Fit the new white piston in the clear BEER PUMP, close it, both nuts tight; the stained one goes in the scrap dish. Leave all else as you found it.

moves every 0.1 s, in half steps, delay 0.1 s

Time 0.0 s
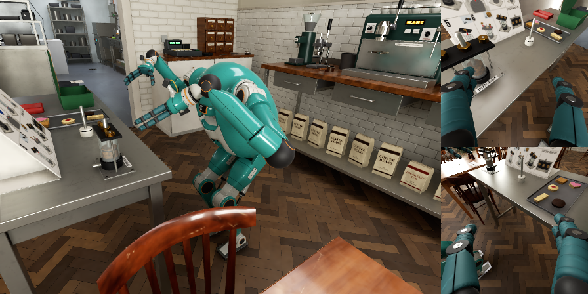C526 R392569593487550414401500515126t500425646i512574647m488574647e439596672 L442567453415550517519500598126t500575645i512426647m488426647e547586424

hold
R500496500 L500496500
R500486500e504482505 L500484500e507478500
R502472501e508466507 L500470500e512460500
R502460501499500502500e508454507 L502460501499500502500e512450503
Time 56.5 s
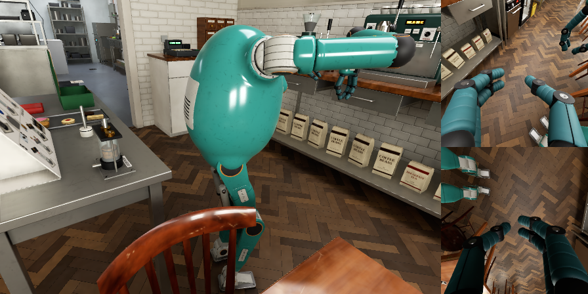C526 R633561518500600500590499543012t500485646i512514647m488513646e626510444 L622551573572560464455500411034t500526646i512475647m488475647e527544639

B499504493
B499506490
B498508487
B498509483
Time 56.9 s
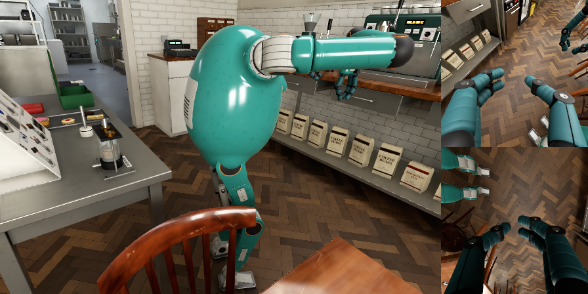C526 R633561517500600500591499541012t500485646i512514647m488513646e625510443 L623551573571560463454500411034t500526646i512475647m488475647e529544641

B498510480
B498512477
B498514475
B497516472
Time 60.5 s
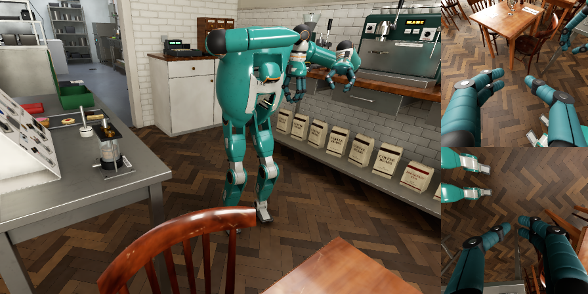C526 R572561501501600500549499413012t500485646i512514647m488513646e497510502 L626551515469560426408500539034t500526646i512475647m488475647e686544615

B495541426
B495541426
B495540427
B495539428
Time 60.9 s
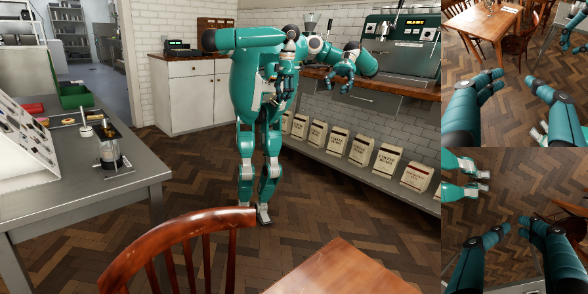C526 R563561506500600499528499404012t500485646i512514647m488513646e491510525 L619551508453560435419500558034t500526646i512475647m488475647e700544592

B494539429
B494539430
B495538431
B495538431
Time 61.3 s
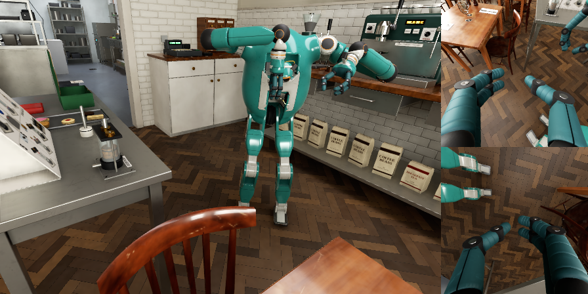C526 R556561514500600499506499400012t500485646i512514647m488513646e489510547 L612551504440560447433500575034t500526646i512475647m488475647e708544568

B495537433
B495536435
B495535437
B495534438
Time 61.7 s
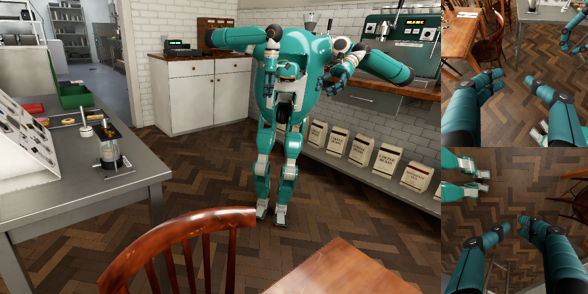C526 R551561521500600499486499401012t500485646i512514647m488513646e493510568 L604551500431560460450500587034t500526646i512475647m488475647e711544544

B495533440
B495532442
B495531443
B496530445
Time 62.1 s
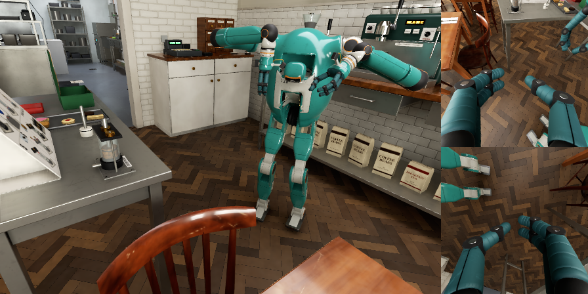C526 R548561529500600499468499405012t500485646i512514647m488513646e499510586 L596551499425560473467500594034t500526646i512475647m488475647e709544522

B496528449
B496527451
B496526453
B496525455
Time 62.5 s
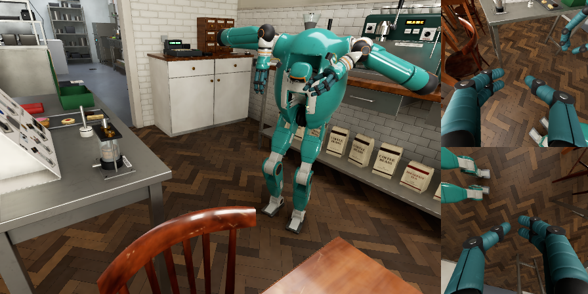C526 R547561537500600499454499411012t500485646i512514647m488513646e507510600 L589551499421560486482500598034t500526646i512475647m488475647e705544504

B496523458
B496522460
B496521462
B497519465
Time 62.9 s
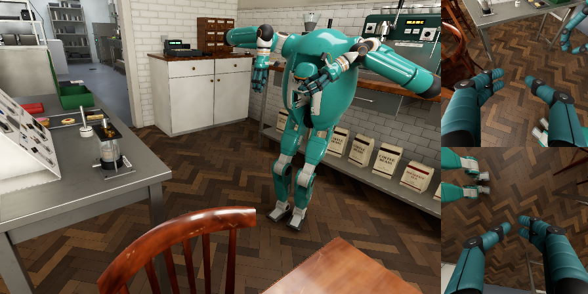C526 R547561543500600499442499418012t500485646i512514647m488513646e516510611 L583551500420560496495500600034t500526646i512475647m488475647e699544489

B497517468
B497516471
B497514474
B498513477
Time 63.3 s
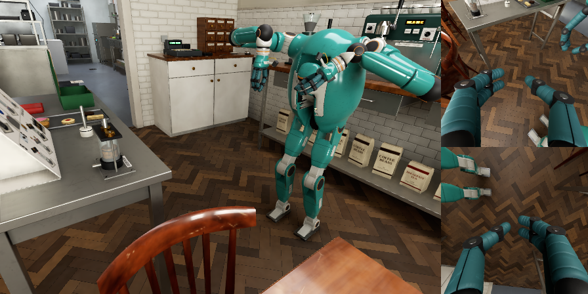C526 R547561547500600499435499424012t500485646i512514647m488513646e523510618 L579551501420560504505500600034t500526646i512475647m488475647e693544479

B498511480
B498509483
B499508486
B499507489
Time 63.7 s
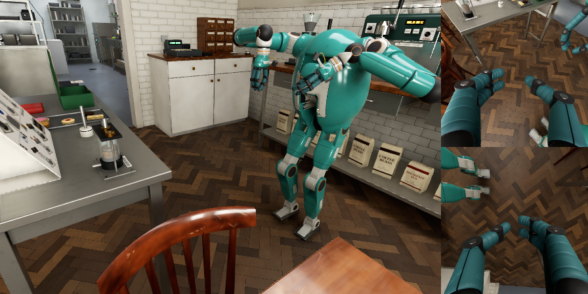C526 R547561550500600500430499429012t500485646i512514647m488513646e528510623 L577551502420560509511500599034t500526646i512475647m488475647e689544473

B499505491
B499503494
hold
hold
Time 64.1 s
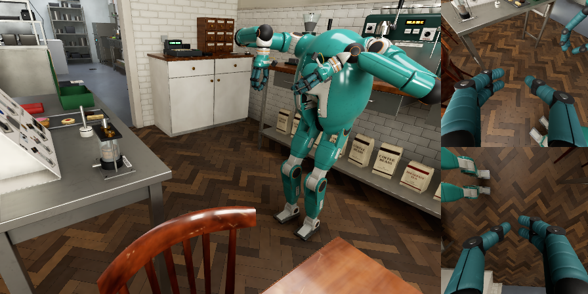C526 R548561551500600500428499431012t500485646i512514647m488513646e530510624 L576551503421560511514500599034t500526646i512475647m488475647e687544470

hold
hold
R500514510503506499500t500497500i500503500m500504500
R500530522504514498500t500488500i500512500m500512500
